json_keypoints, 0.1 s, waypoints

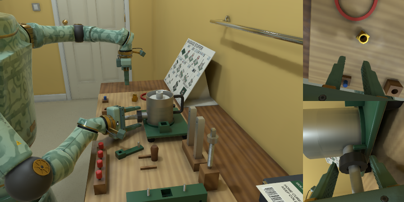R 540 0 67, 84 53 -12, 0 -22 -98, 58. L 520 300 113, -1 0 -100, -1 -100 0, 30. Base. Camera 471 -819 485, 14 91 -39, 99 -15 -1
{"right": {"points": [439.7, -63.7, 81.5, 540.3, 8.6, 105.2, 540.2, -8.2, 29.4]}, "left": {"points": [520.7, 299.7, 233.5, 519.7, 274.6, 113.5, 520.3, 324.9, 113.5]}, "base": [0.0, 0.0, 0.000]}

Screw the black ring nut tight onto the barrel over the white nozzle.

{"right": {"points": [439.7, -64.5, 80.6, 540.4, 7.7, 104.5, 540.6, -9.3, 28.8]}, "left": {"points": [519.8, 299.0, 233.4, 519.6, 274.4, 113.2, 520.1, 324.7, 113.5]}, "base": [0.1, 0.2, 0.000]}
